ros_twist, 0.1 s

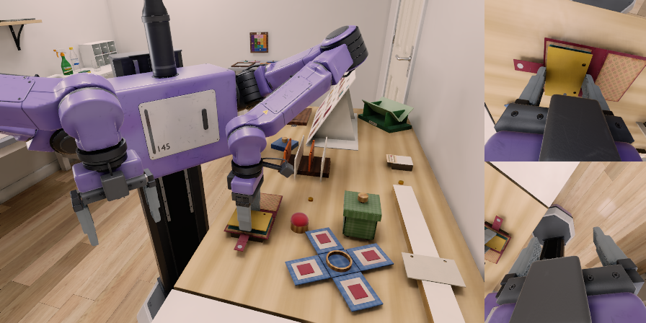R 368 -209 977, 0 0 -100, 0 -100 0, 94. L 333 64 848, 0 0 -100, -65 76 0, 65. Base. Camera 828 -232 1303, -77 44 -47, 52 85 -5

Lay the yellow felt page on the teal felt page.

right_twist: {linear: {x: 0.000, y: 0.000, z: 0.000}, angular: {x: 0.00, y: 0.00, z: 0.00}}
right_gripper: {position: 0.094}
left_twist: {linear: {x: 0.000, y: 0.001, z: -0.015}, angular: {x: 0.00, y: 0.00, z: 0.00}}
left_gripper: {position: 0.061}
cmd_vel: {linear: {x: 0.000, y: 0.000}, angular: {z: 0.00}}
